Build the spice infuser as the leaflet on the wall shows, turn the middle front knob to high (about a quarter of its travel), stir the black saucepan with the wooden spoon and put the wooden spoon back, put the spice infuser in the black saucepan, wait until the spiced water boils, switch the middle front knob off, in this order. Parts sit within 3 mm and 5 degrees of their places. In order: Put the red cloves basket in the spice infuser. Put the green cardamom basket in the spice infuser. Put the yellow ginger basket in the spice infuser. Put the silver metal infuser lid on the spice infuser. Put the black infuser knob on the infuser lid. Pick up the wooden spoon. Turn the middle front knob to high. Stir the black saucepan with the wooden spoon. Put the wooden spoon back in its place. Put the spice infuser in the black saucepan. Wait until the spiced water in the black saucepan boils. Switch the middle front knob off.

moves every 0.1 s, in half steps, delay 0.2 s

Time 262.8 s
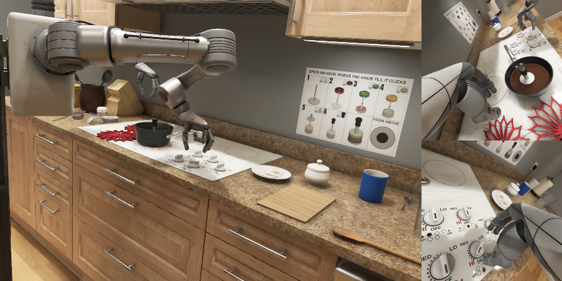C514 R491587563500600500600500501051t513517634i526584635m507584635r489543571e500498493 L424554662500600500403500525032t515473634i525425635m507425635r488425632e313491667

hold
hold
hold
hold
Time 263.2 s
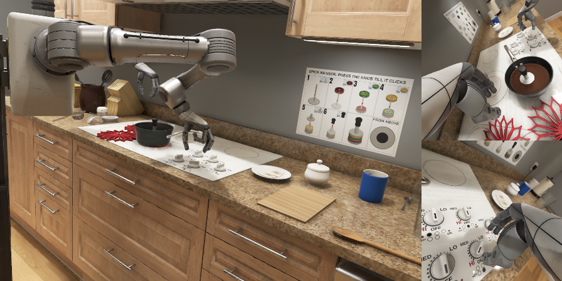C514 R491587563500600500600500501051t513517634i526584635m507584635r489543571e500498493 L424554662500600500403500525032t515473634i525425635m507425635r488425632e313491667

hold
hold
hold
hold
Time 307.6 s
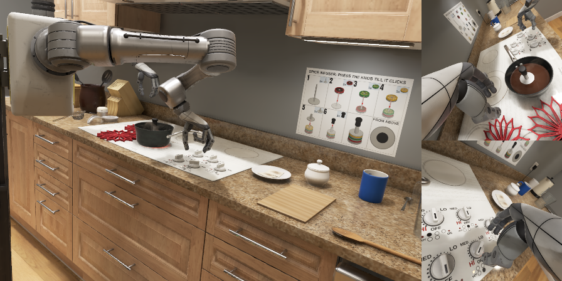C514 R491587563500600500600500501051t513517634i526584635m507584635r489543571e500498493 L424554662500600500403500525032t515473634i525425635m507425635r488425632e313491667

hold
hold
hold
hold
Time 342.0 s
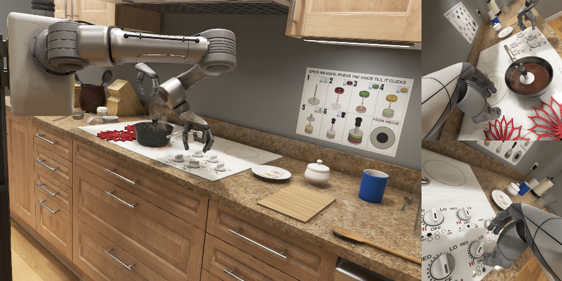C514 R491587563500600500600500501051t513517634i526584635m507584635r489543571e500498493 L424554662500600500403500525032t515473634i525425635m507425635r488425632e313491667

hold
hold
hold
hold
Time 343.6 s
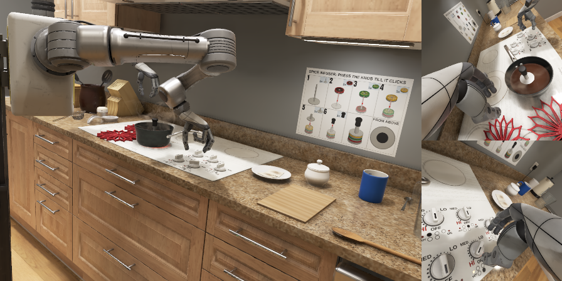C514 R491587563500600500600500501051t513517634i526584635m507584635r489543571e500498493 L424554662500600500403500525032t515473634i525425635m507425635r488425632e313491667

hold
hold
hold
hold
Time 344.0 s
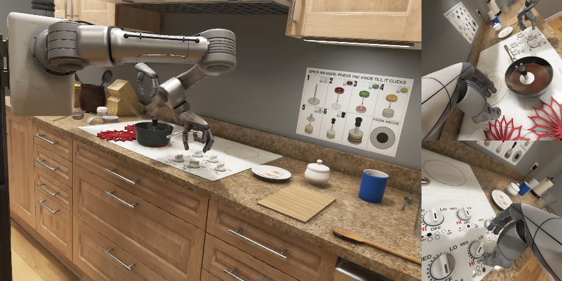C514 R491587563500600500600500501051t513517634i526584635m507584635r489543571e500498493 L424554662500600500403500525032t515473634i525425635m507425635r488425632e313491667

hold
hold
hold
hold
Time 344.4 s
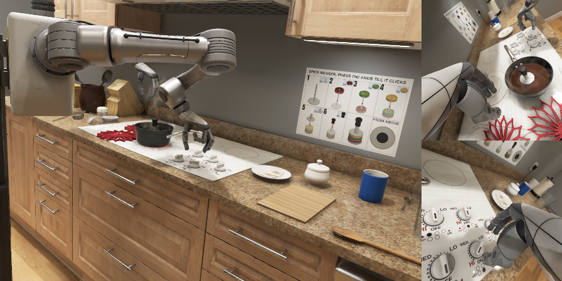C514 R491587563500600500600500501051t513517634i526584635m507584635r489543571e500498493 L424554662500600500403500525032t515473634i525425635m507425635r488425632e313491667

hold
hold
hold
hold
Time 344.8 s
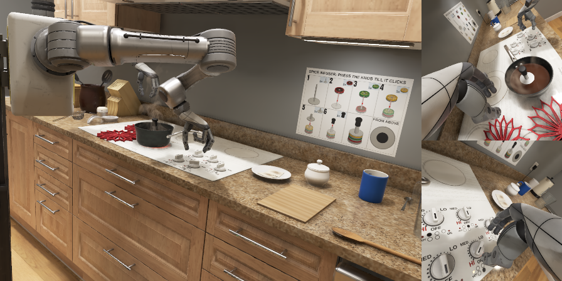C514 R491587563500600500600500501051t513517634i526584635m507584635r489543571e500498493 L424554662500600500403500525032t515473634i525425635m507425635r488425632e313491667

hold
hold
hold
hold
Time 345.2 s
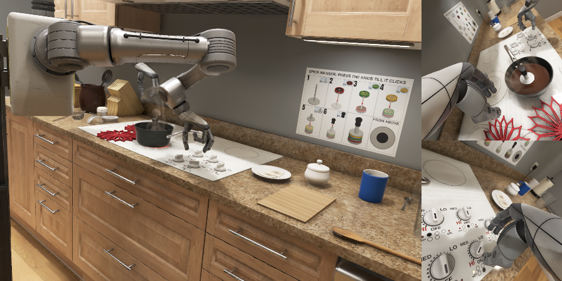C514 R491587563500600500600500501051t513517634i526584635m507584635r489543571e500498493 L424554662500600500403500525032t515473634i525425635m507425635r488425632e313491667

hold
hold
hold
hold
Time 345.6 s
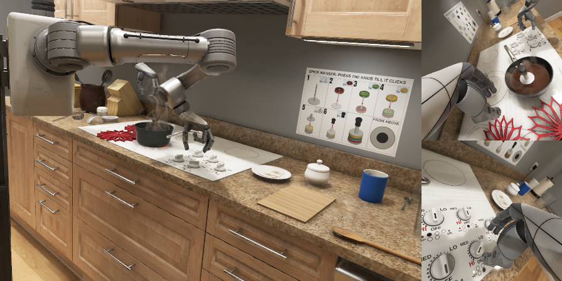C514 R491587563500600500600500501051t513517634i526584635m507584635r489543571e500498493 L424554662500600500403500525032t515473634i525425635m507425635r488425632e313491667

hold
hold
hold
hold
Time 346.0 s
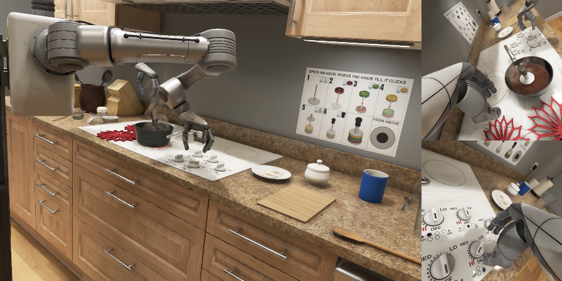C514 R491587563500600500600500501051t513517634i526584635m507584635r489543571e500498493 L424554662500600500403500525032t515473634i525425635m507425635r488425632e313491667

hold
hold
hold
hold
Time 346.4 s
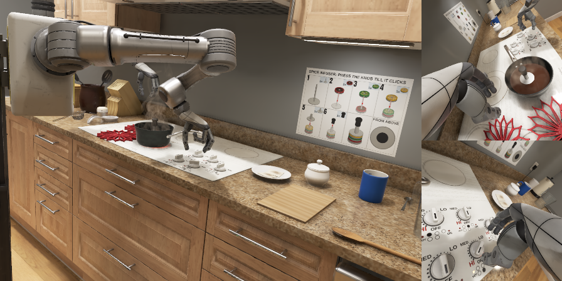C514 R491587563500600500600500501051t513517634i526584635m507584635r489543571e500498493 L424554662500600500403500525032t515473634i525425635m507425635r488425632e313491667

hold
hold
hold
hold
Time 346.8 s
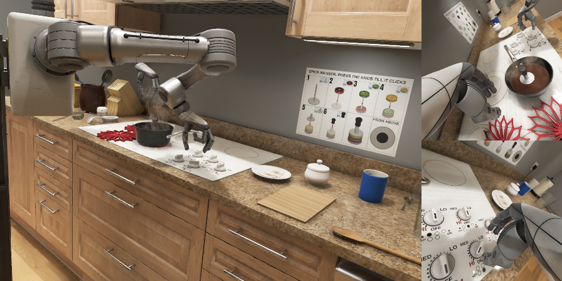C514 R491587563500600500600500501051t513517634i526584635m507584635r489543571e500498493 L424554662500600500403500525032t515473634i525425635m507425635r488425632e313491667

hold
hold
hold
hold
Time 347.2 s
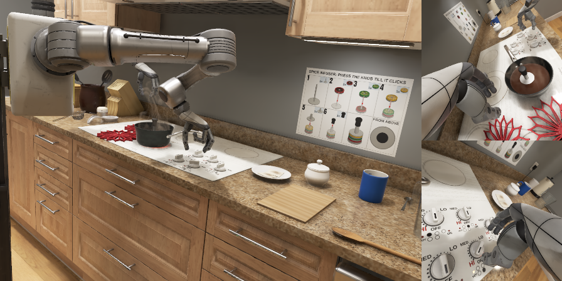C514 R491587563500600500600500501051t513517634i526584635m507584635r489543571e500498493 L424554662500600500403500525032t515473634i525425635m507425635r488425632e313491667

hold
hold
hold
hold
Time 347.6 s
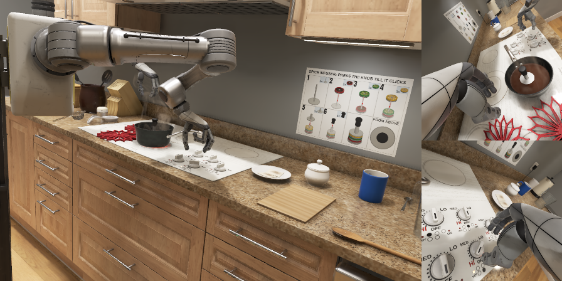C514 R491587563500600500600500501051t513517634i526584635m507584635r489543571e500498493 L424554662500600500403500525032t515473634i525425635m507425635r488425632e313491667

hold
hold
hold
hold
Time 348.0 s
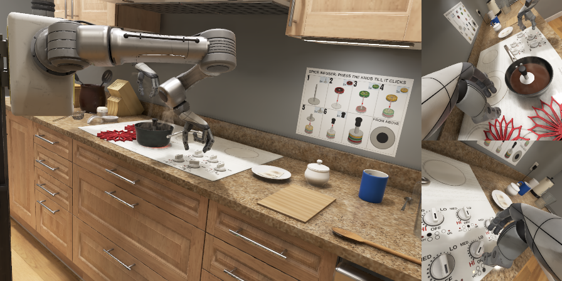C514 R491587563500600500600500501051t513517634i526584635m507584635r489543571e500498493 L424554662500600500403500525032t515473634i525425635m507425635r488425632e313491667

hold
hold
hold
hold
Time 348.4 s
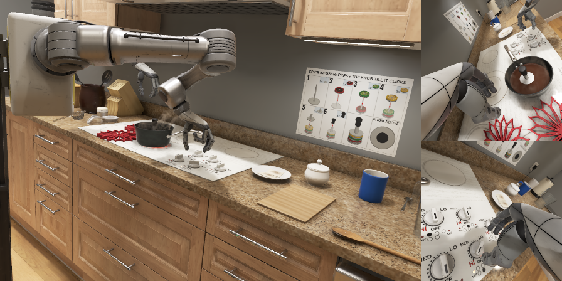C514 R491587563500600500600500501051t513517634i526584635m507584635r489543571e500498493 L424554662500600500403500525032t515473634i525425635m507425635r488425632e313491667

hold
hold
hold
hold
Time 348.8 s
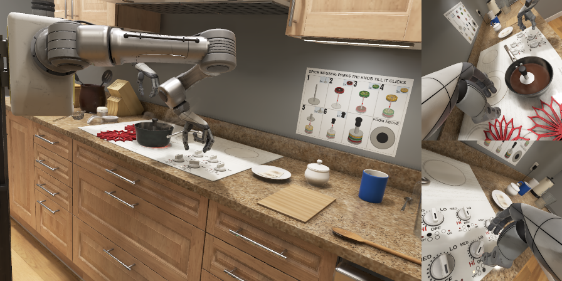C514 R491587563500600500600500501051t513517634i526584635m507584635r489543571e500498493 L424554662500600500403500525032t515473634i525425635m507425635r488425632e313491667

hold
hold
hold
hold
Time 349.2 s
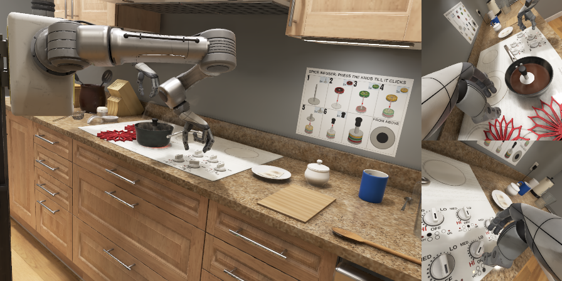C514 R491587563500600500600500501051t513517634i526584635m507584635r489543571e500498493 L424554662500600500403500525032t515473634i525425635m507425635r488425632e313491667

hold
hold
hold
hold
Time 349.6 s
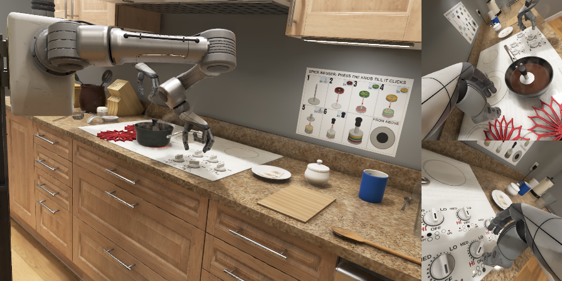C514 R491587563500600500600500501051t513517634i526584635m507584635r489543571e500498493 L424554662500600500403500525032t515473634i525425635m507425635r488425632e313491667

hold
hold
hold
hold
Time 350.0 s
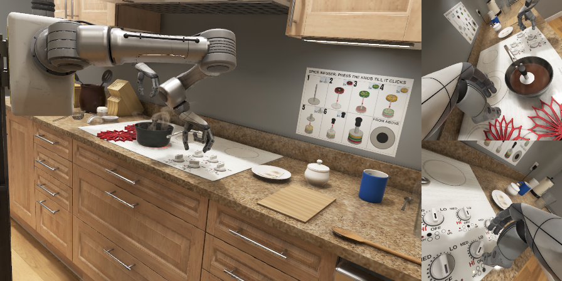C514 R491587563500600500600500501051t513517634i526584635m507584635r489543571e500498493 L424554662500600500403500525032t515473634i525425635m507425635r488425632e313491667

hold
hold
hold
hold
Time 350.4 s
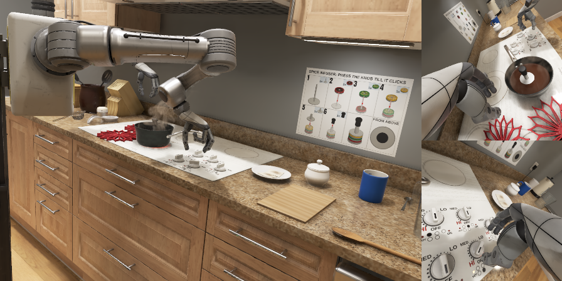C514 R491587563500600500600500501051t513517634i526584635m507584635r489543571e500498493 L424554662500600500403500525032t515473634i525425635m507425635r488425632e313491667

hold
hold
hold
hold
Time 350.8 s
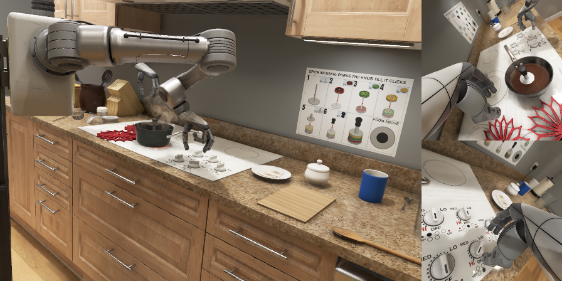C514 R491587563500600500600500501051t513517634i526584635m507584635r489543571e500498493 L424554662500600500403500525032t515473634i525425635m507425635r488425632e313491667

hold
hold
hold
hold
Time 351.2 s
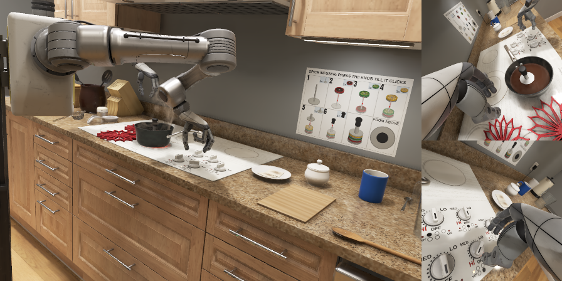C514 R491587563500600500600500501051t513517634i526584635m507584635r489543571e500498493 L424554662500600500403500525032t515473634i525425635m507425635r488425632e313491667

hold
hold
hold
hold
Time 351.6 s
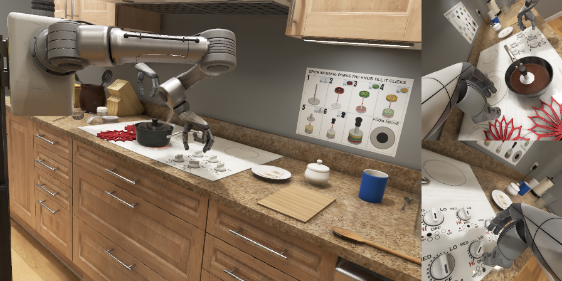C514 R491587563500600500600500501051t513517634i526584635m507584635r489543571e500498493 L424554662500600500403500525032t515473634i525425635m507425635r488425632e313491667

hold
hold
hold
hold
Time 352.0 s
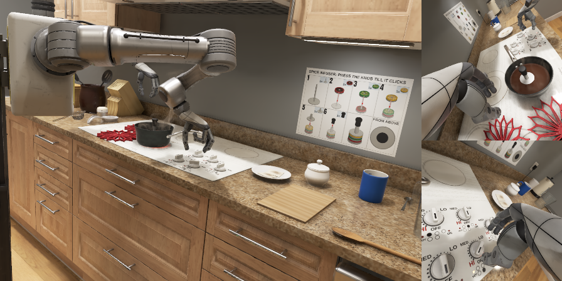C514 R491587563500600500600500501051t513517634i526584635m507584635r489543571e500498493 L424554662500600500403500525032t515473634i525425635m507425635r488425632e313491667

hold
hold
hold
hold
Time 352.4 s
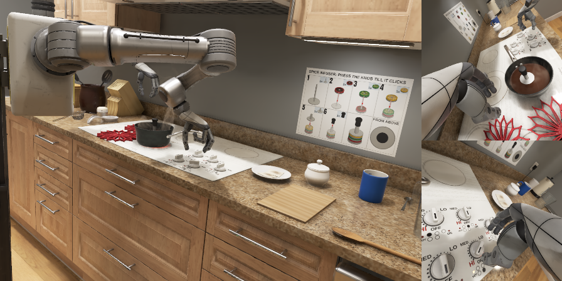C514 R491587563500600500600500501051t513517634i526584635m507584635r489543571e500498493 L424554662500600500403500525032t515473634i525425635m507425635r488425632e313491667

hold
hold
hold
hold
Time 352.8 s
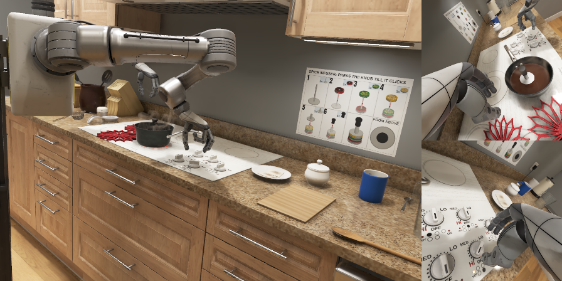C514 R491587563500600500600500501051t513517634i526584635m507584635r489543571e500498493 L424554662500600500403500525032t515473634i525425635m507425635r488425632e313491667

hold
hold
hold
hold
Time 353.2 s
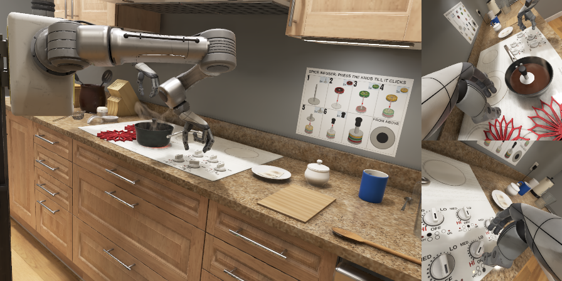C514 R491587563500600500600500501051t513517634i526584635m507584635r489543571e500498493 L424554662500600500403500525032t515473634i525425635m507425635r488425632e313491667

hold
hold
hold
hold
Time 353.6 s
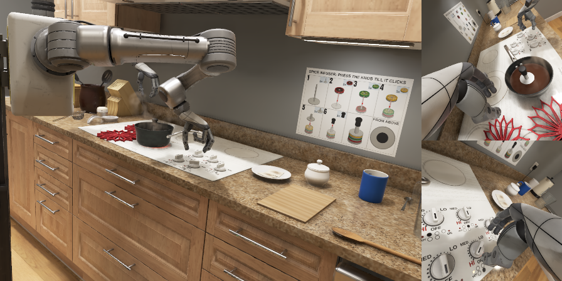C514 R491587563500600500600500501051t513517634i526584635m507584635r489543571e500498493 L424554662500600500403500525032t515473634i525425635m507425635r488425632e313491667

hold
hold
hold
hold
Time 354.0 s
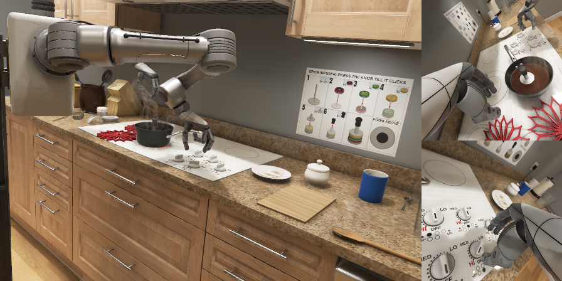C514 R491587563500600500600500501051t513517634i526584635m507584635r489543571e500498493 L424554662500600500403500525032t515473634i525425635m507425635r488425632e313491667

hold
hold
hold
hold
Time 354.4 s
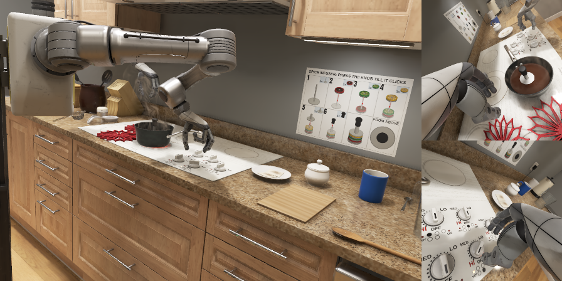C514 R491587563500600500600500501051t513517634i526584635m507584635r489543571e500498493 L424554662500600500403500525032t515473634i525425635m507425635r488425632e313491667

hold
hold
hold
hold
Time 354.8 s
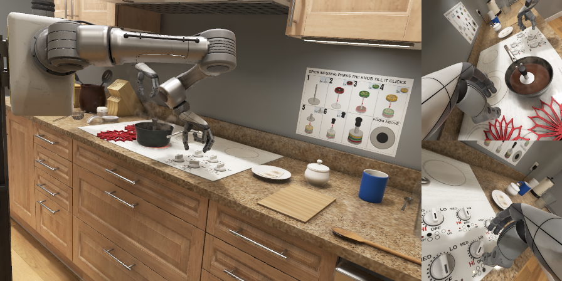C514 R491587563500600500600500501051t513517634i526584635m507584635r489543571e500498493 L424554662500600500403500525032t515473634i525425635m507425635r488425632e313491667

hold
hold
hold
hold
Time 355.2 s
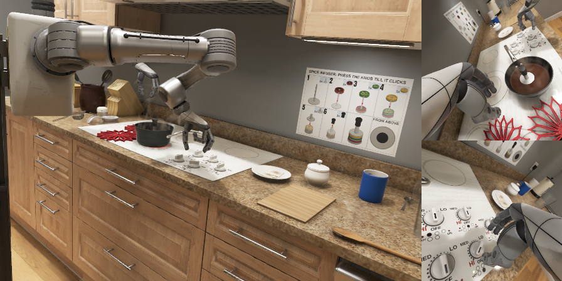C514 R491587563500600500600500501051t513517634i526584635m507584635r489543571e500498493 L424554662500600500403500525032t515473634i525425635m507425635r488425632e313491667

hold
hold
hold
hold
